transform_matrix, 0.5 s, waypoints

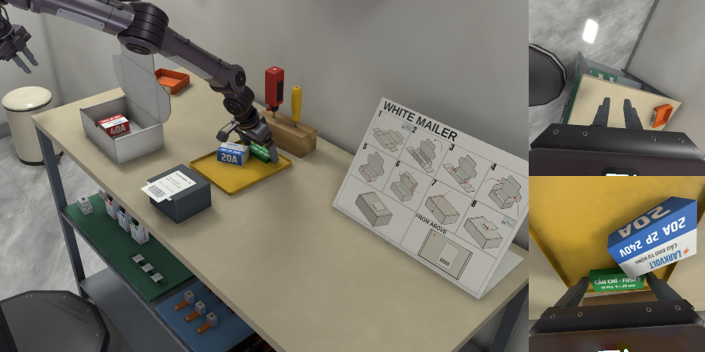R 565 -543 20, 37 -11 -92, 29 96 0, 106. L 440 219 157, 39 -12 -91, 92 1 39, 24. Base. Camera -609 -1214 886, 71 40 -58, 49 -87 1
right matrix: -0.885 0.287 0.367 0.565 0.265 0.958 -0.110 -0.543 -0.383 0.000 -0.924 0.020; gripper: 0.106
left matrix: 0.040 0.921 0.388 0.440 0.992 0.010 -0.124 0.219 -0.118 0.390 -0.913 0.157; gripper: 0.024
base: 0.000 0.000 0.000

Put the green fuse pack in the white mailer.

right matrix: -0.885 0.288 0.366 0.564 0.266 0.958 -0.110 -0.543 -0.382 0.000 -0.924 0.020; gripper: 0.094
